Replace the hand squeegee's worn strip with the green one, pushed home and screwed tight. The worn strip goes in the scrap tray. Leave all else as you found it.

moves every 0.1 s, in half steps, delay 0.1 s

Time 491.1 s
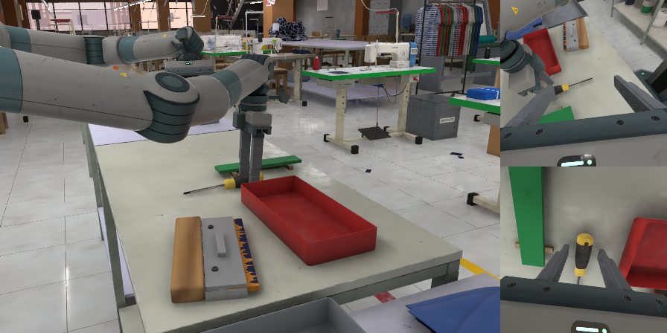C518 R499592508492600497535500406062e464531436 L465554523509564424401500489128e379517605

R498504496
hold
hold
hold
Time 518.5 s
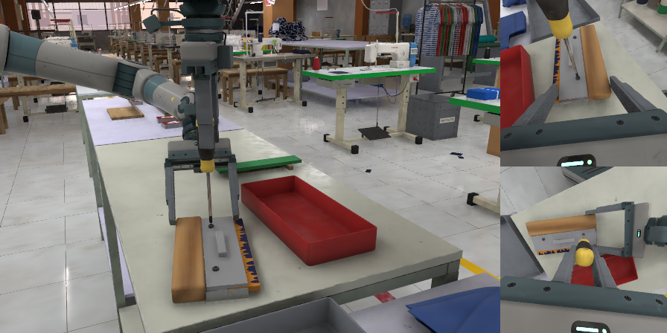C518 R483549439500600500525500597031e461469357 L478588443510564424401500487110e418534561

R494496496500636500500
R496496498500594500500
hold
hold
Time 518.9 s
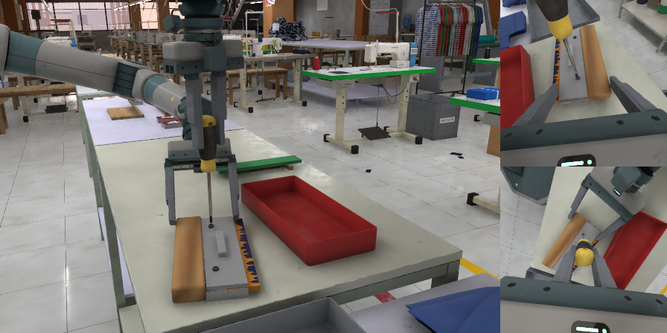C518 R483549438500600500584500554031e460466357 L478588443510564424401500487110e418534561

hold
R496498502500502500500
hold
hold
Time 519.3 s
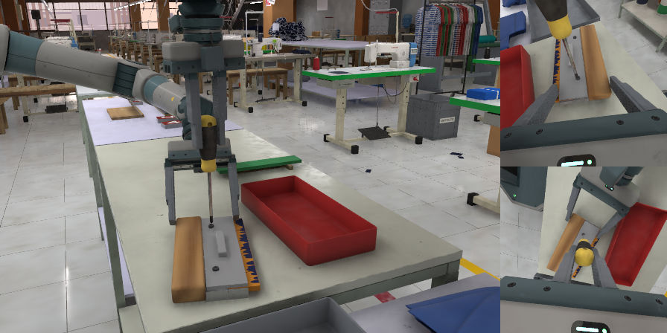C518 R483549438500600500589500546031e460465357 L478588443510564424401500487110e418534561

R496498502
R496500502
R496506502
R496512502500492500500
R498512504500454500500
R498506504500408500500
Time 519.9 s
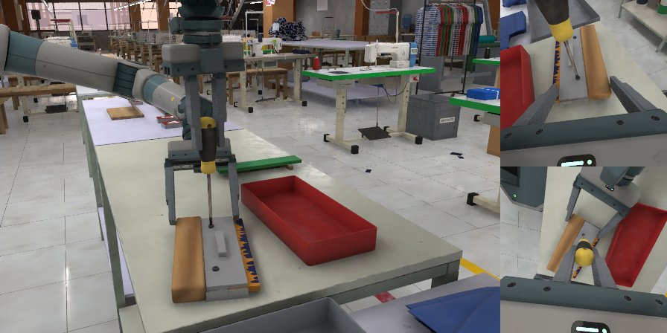C518 R482550438500600500588500547031e460466357 L478588443510564424401500487110e418534561

R498504506500372500500e510524504
R498504506500354500500
R498504506500350500500
R498504506500348502500e510528502
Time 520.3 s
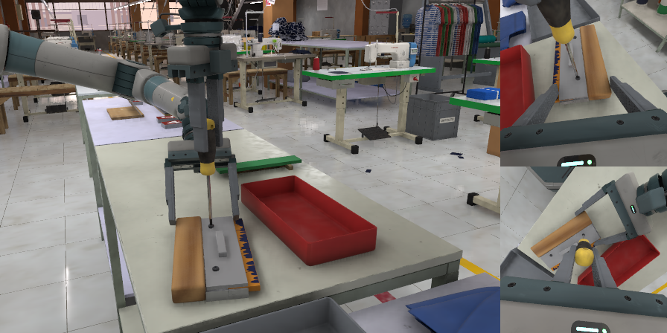C518 R483551439500600499556500583031e461469358 L478588443510564424401500487110e418534560

R496504506500348502500
R496504506502346500500
R494504504502346500500e508526502
R494504504502346500500
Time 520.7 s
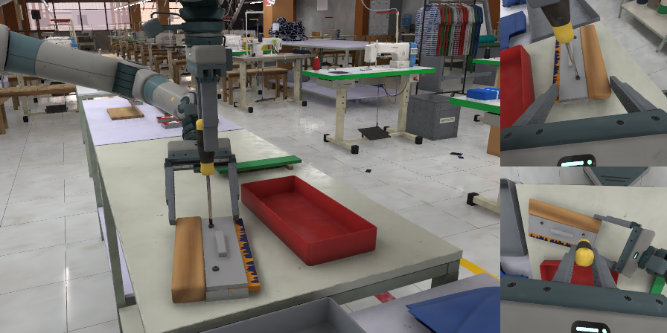C518 R483551440500600499474501597031e462473358 L478588443510564424401500487110e418534560

R494504502500348500500
R492504502500348500500e506522500
R492504502500348500500e506522500
R492504500500346500500e504520498
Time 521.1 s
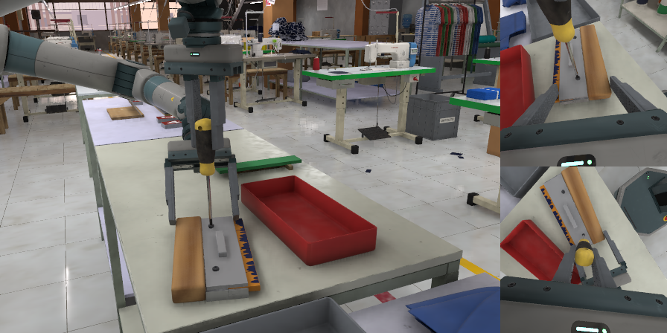C518 R482550440500600499406500534031e463476358 L478588443510564424401500487110e418534560

R494504498502346500500e504522498
R494504498502346500500
R494504496502348500500
R494504496502348500500e504524498
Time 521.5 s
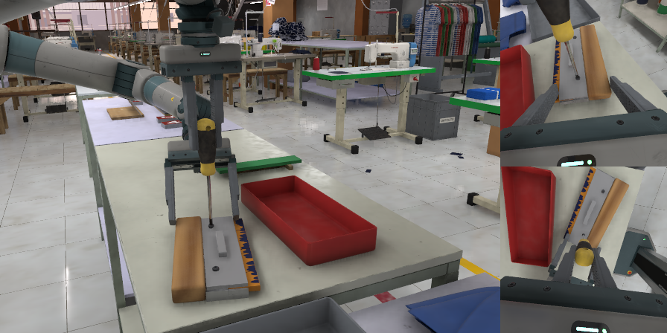C518 R481550440500600499408500461031e464478357 L478588443510564424401500487110e418534560

R496504496500346500500
R498504496500346500500e502516496
R498504496500346500500
R500504496502348500500
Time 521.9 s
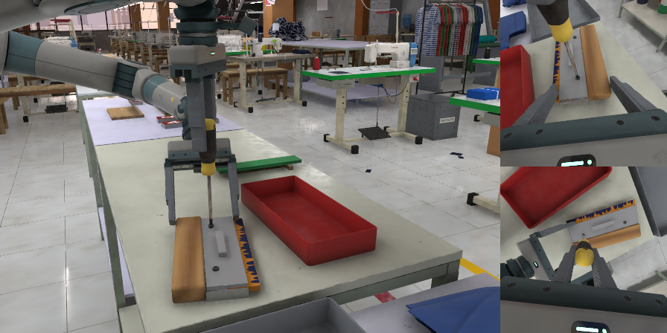C518 R481550439500600499479499402031e464481356 L478588443510564424401500487110e418534560

R500502498502354500500
R500494498502398500500
R498486500502458500500e500500502
R496484504502532500500e498486504
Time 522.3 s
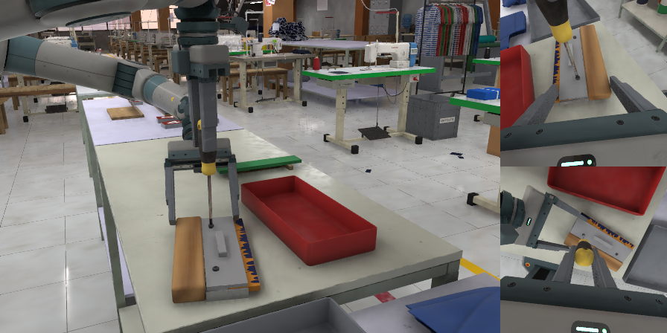C518 R481550438500600499555499416031e464484355 L478588443510564424401500487110e418534561

R496486506502590500500e498482504
R494492506500626500500e500484508
R496496506500640500500e500484508
R496496506500646500500
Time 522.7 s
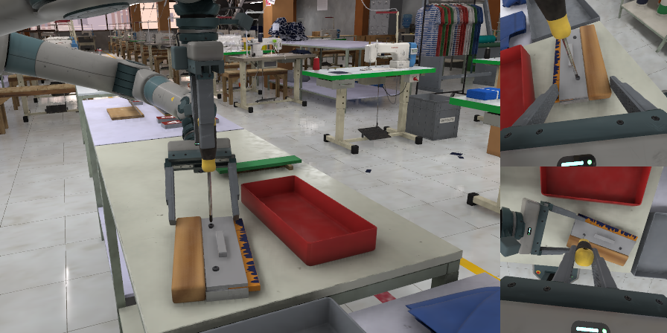C518 R481549439500600500533500406031e464481355 L478588443510564424401500487110e418534561

R498498506500648500500
R500496506500648500500e500484510
R500498504500648500500
R500496504500650500500
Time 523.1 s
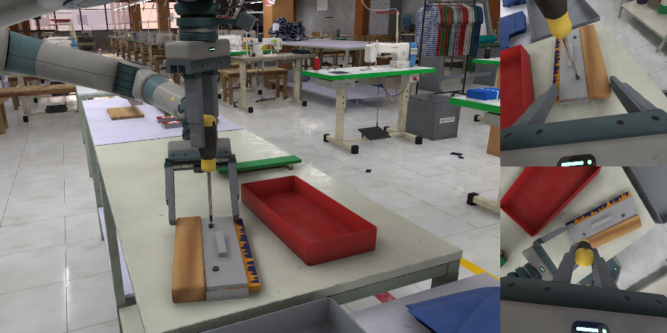C518 R481549439500600500445500416031e464479356 L478588443510564424401500487110e418534561

R500498504500650500500e500484510
R502496504500650498500
R502496504500652498500e498478510
R502498502500654498500
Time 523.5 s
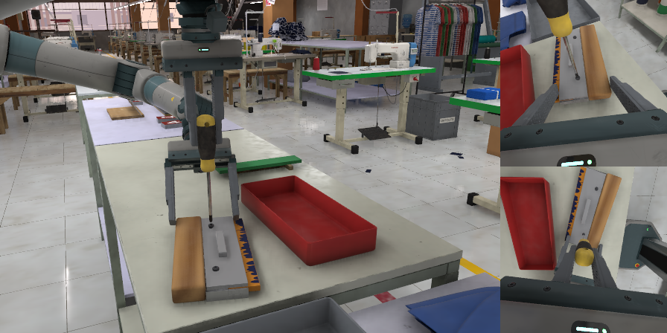C518 R481549440500600500401500485031e463476357 L478588443510564424401500487110e418534561

R502498500500656500500
R502498498500656500500e496480506
R502498496500658500500
R502496496500658498500
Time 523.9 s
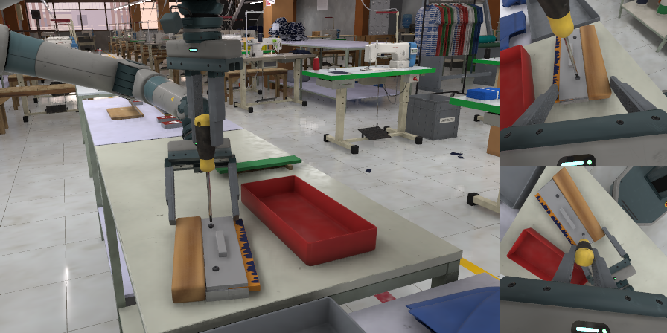C518 R482549440500600500425500566031e462473358 L478588443510564424401500487110e418534561

R500496496500658498500e494476506
R498496496500656498500
R498498496500652500500
R496498496500650500500e494476506
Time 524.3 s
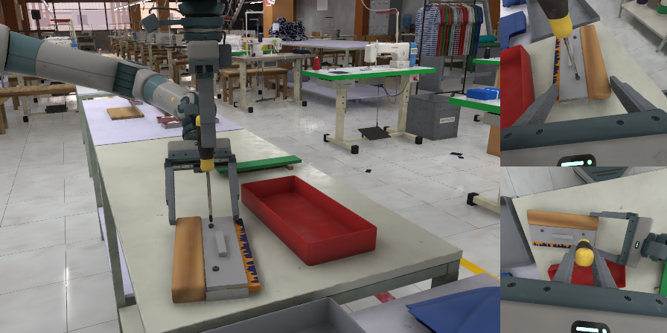C518 R483549439500600500504500600031e461469358 L478588443510564424401500487110e418534561

R496498496500650500500
R494500496500636500500
R496508498500594500500
R496514500
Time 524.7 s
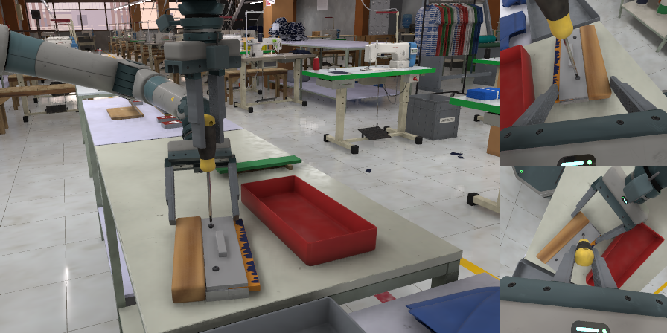C518 R483549438500600500570500571031e460465358 L478588443510564424401500487110e418534561

R496512500
R496506502500506500500
R496504502
hold
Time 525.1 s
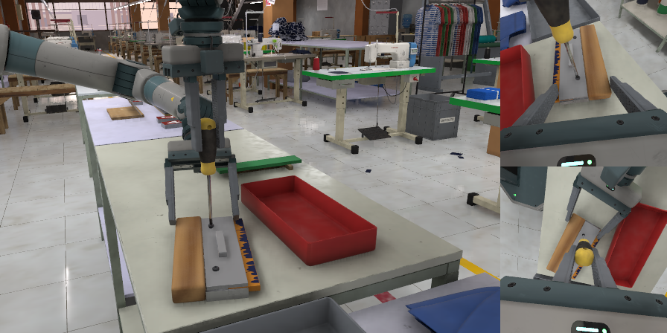C518 R482550438500600500588500547031e460465358 L478588443510564424401500487110e418534560

hold
R500504502500452500500e512534498
R502504504500404500500
R502504504500366500500
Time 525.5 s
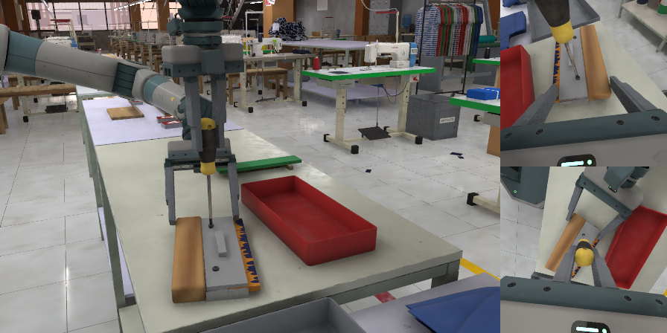C518 R482550438500600499583500556031e460466358 L478588443510564424401500487110e418534560

R500504506502352500500
R500504506502348500500e510532500
R498504506502348500500
R498504506500346500500
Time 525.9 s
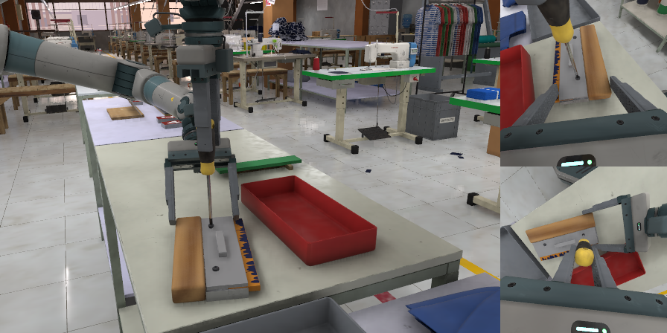C518 R483550439500600499527501596031e462472358 L478588443510564424401500487110e418534560

R496504506500346500500e508524502
R496504504502346500500
R494504504502346500500
R494504502502346500500e506524500
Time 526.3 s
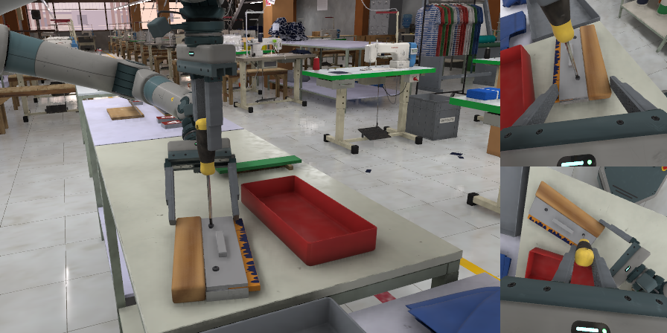C518 R483550440500600499437500577031e463475358 L478588443510564424401500487110e418534560

R492504502500346500500
R492504502500346500500e504516498
R492504500500346500500e504518500
R494504498502346500500e504522498
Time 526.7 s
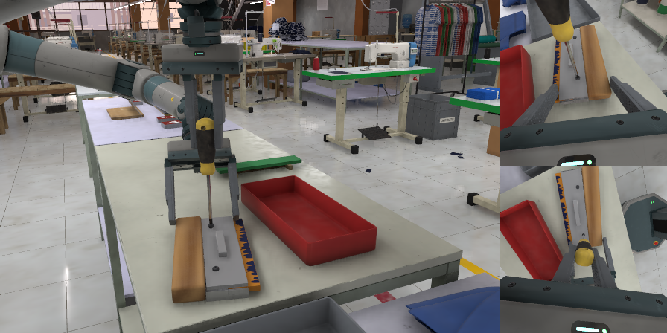C518 R482550440500600499400500503031e464478358 L478588443510564424401500487110e418534560

R494504498502346500500
R494504496502344500500
R496504496502344500500e502520496
R496504496502346500500
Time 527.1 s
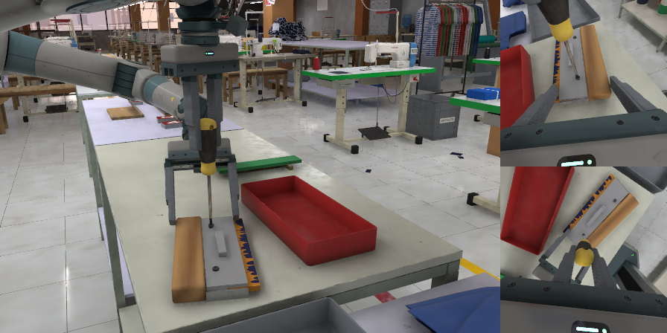C518 R481550439500600499432499427031e464481357 L478588443510564424401500487110e418534560

R498504496502346500500
R498504496502346500500e502518496
R500504496502346500500
R500504496502352500500
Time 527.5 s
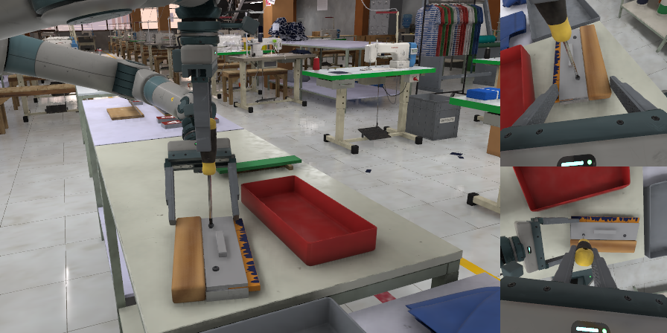C518 R481550439499600499511499401031e464483356 L478588443510564424401500487110e418534561

R500496498502396498500
R498488500502456498500
R496486504500530498500e500490504
R496486506500588498500e500482508
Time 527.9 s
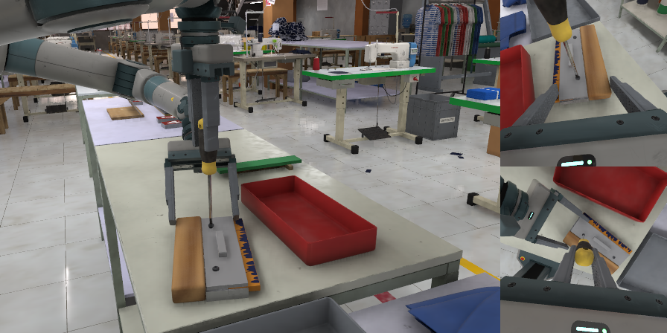C518 R481550438500600500559500419031e464485355 L478588443510564424401500487110e418534561

R494490506500626500500e500482508
R496494506500642500500e500484508
R496498506500648500500
R498498506500648500500
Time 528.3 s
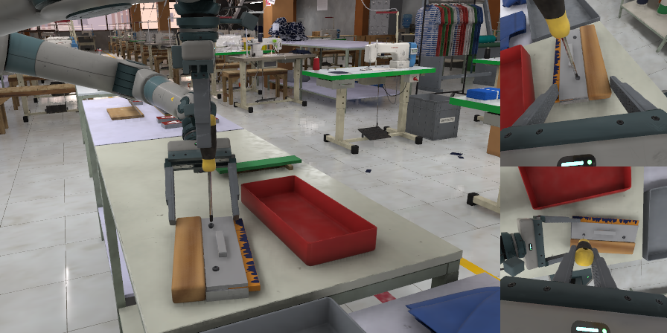C518 R481549439500600500494500400031e464482356 L478588443510564424401500487110e418534561

R498496506500648500500e500484508
R500496506500648498500
R500496506500650498500
R502498504500650498500e498482508
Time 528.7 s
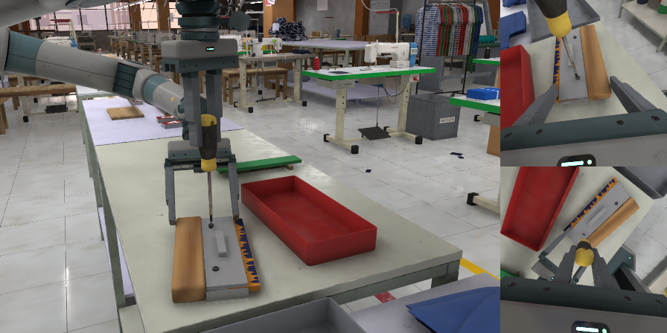C518 R481549440500600500422500437031e464479357 L478588443510564424401500487110e418534561

R502498504502650500500
R502498502502652500500
R502496502500654500500e498482506
R504496498500656500500
